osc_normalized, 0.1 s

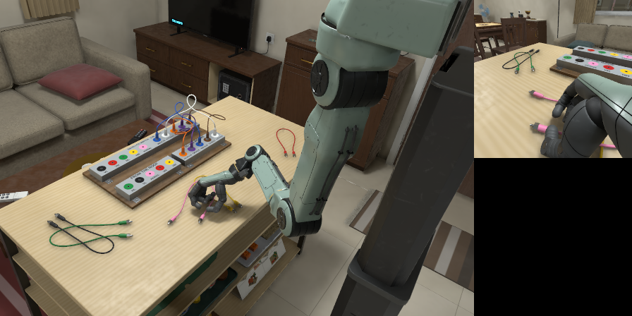R 462 -70 23, -12 54 -83, 97 26 3, 7, tips 22 38 128, 24 75 131, 8 53 89, -14 48 80. Base. Camera -118 680 931, 43 -69 -58, -81 -58 9

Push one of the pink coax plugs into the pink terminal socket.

[-0.011, 0.028, -0.032, 0.001, 0.002, -0.006, 0.88, 0.000, 0.000, 0.000, 0.000, 0.000, 0.000, 0.000, 0.000, 0.000, 0.000, 0.000, 0.000, 0.000, 0.000, 0.000]
